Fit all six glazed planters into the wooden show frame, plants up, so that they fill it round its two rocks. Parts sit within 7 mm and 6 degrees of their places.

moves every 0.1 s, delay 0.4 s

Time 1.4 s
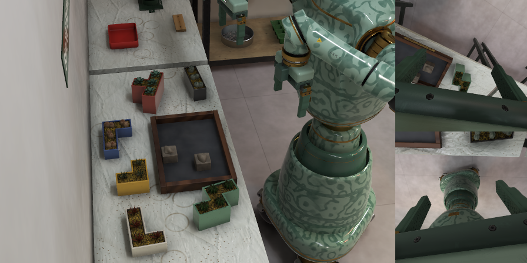C541 R521733624500600500460500592110e510685695 L556733538500600500540500408110e615699503

hold
B501501499
B503505497
R500500500 L500500500 B506510493
B509516489
B512520486
B514525484
B517529481
B519533478
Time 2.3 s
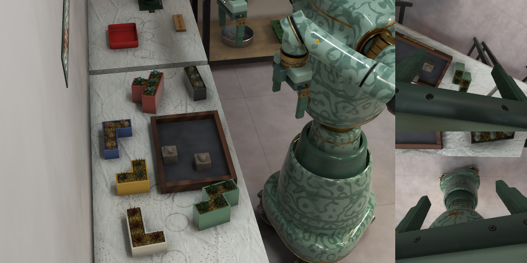C541 R521733622500600500461500592110e510685693 L554733535500600500538500408110e612699499

B522537474
B524540472
B526541471
B527543471
B527545469
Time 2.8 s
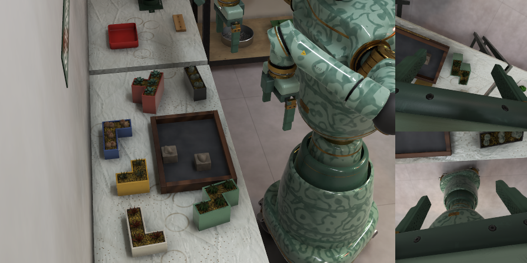C541 R517733612500600500468500595110e512685683 L544733523500600500531500405110e599699482

B527546469
B528547468
B529547468
B528545469
B527544470
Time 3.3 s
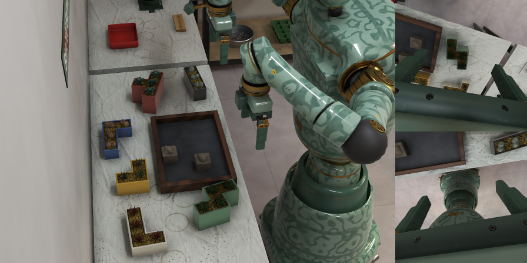C541 R510733597500600500479500598110e513685668 L527734506501600500521500402110e578699459

B525542471
B524540473
B522537475
B520533477
B517529480
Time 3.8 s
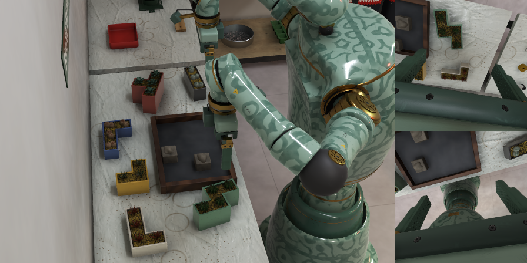C541 R501733583500600500490500600110e512685653 L507734490501600500510500400110e553699438

B514525483
B512520486
B509515490
B506510493
B503505497
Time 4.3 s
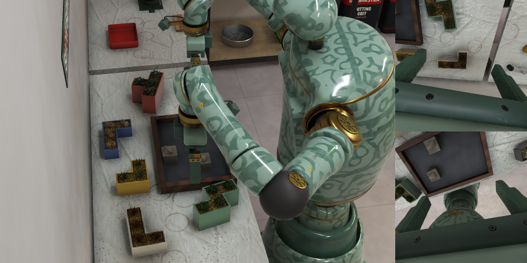C541 R494733573500600500498500600110e510685643 L493734481501600500502500400110e534699425

hold
hold
hold
hold
R501499510500504500500 L495508500500507500460
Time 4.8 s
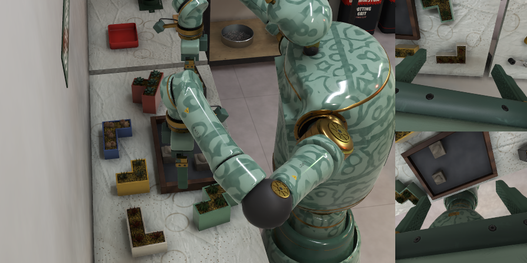C541 R492733571500600500500500600110e510685640 L489734478501600500499500400110e529699422

R501498523500509500500 L488518501500515500460
R500497536500514500500 L480529503500523500460
R500497544500517500500 L476536504500528500487
R501497548500519500500 L474540503500531501500
R501497552501520500500 L472543502500533501500
R501496553501521500500 L471544502500534501500
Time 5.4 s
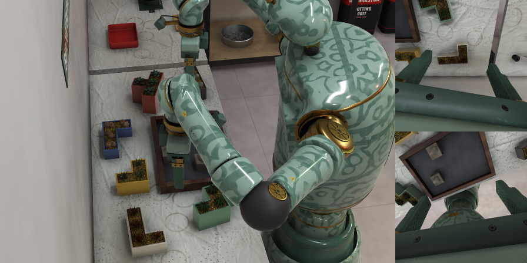C541 R492733577500600500509500600110e514686647 L485739478501600500485500401070e525704423

R501497553501521500500 L471544503500535501500
R501497553501521500500 L472545503500535501500
R501497553501521500500 L474544503500534501500e488540515
R501498553501521500500 L477540502500530501500e491538515
R501498553501521500500 L481534502500525501500
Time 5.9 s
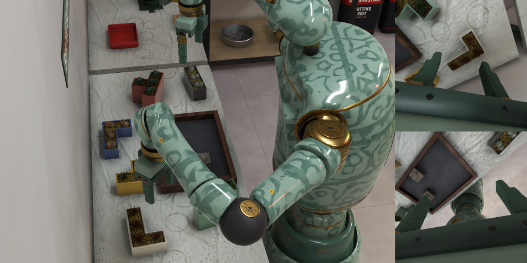C541 R492732603500600499543501590110e529691666 L471761480501600500433501426065e516722427

R501499553501521500500 L487525501500519501500
R501500553501520500500 L493517500500513501500
R501501547501518500500 L497508500500506501500
R501502539501516500500 L499503500
R501504528501512500500
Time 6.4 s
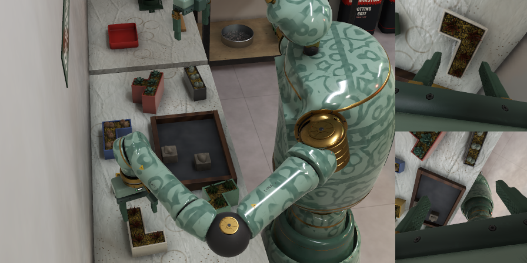C541 R492731630500600499573501568110e545699677 L459781481501600500405501470065e512739434

R500505518501508500500
R500503509
hold
hold
hold
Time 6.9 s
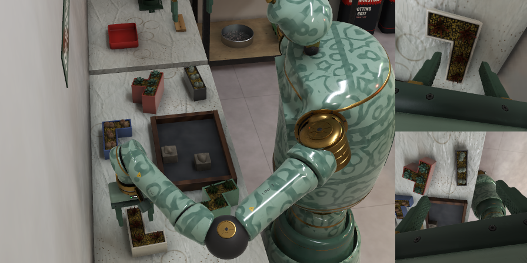C541 R493733650500600499589501546110e552705680 L458785481501600500402501478065e512741435

hold
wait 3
L501506500
L501514500500501500500
L501520500
L501521500
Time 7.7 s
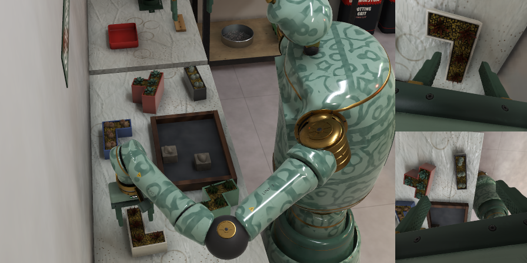C541 R493734651500600500590500544110e553705681 L458785481501600500402501478065e512741435

L501518500
L500512500
L500505499
hold
hold
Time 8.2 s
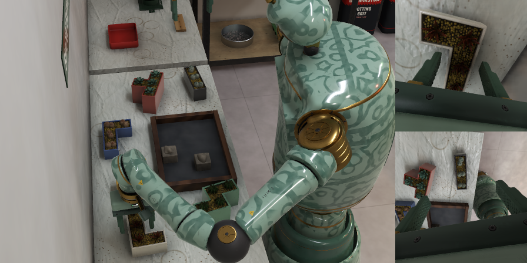C541 R493734651500600500590500544110e553705681 L458794481501600500402501479065e513746435

L500500500500500500466
L500499500
hold
hold
hold
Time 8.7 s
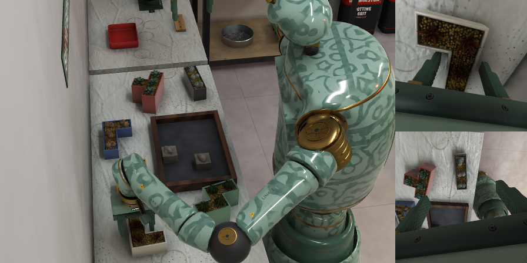C541 R493734651500600500590500544110e553705681 L458795481501600500402501479050e514747435

hold
hold
hold
L501497500
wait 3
L502488503499504500500
L505478508499510500500
L511474521500522500500
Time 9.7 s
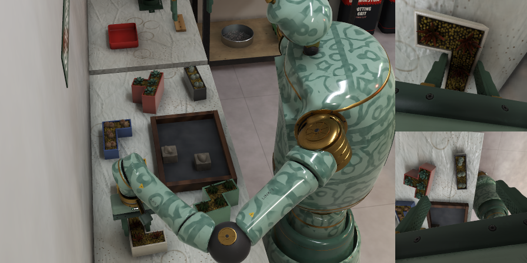C541 R492734651500600500590500544110e553705681 L458795481501600500402501479044e514746435

L517477534500533500500
L521480544500540500500
L523483548500543500500
L525486549500543499500e483503526
L525488549500543499500
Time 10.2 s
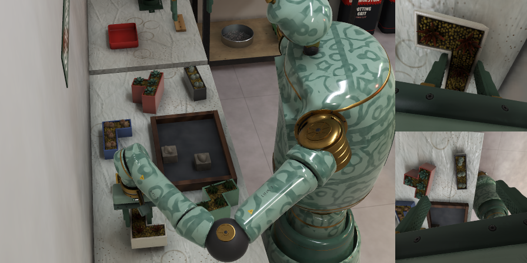C541 R493733651500600500590500544110e553705681 L461787486500600499400500501044e511743437

L524490550500543500500
L524491550500543500500
L525492549500542500500
L524492549501542500500e486498539
L524493550501543500500e487497542
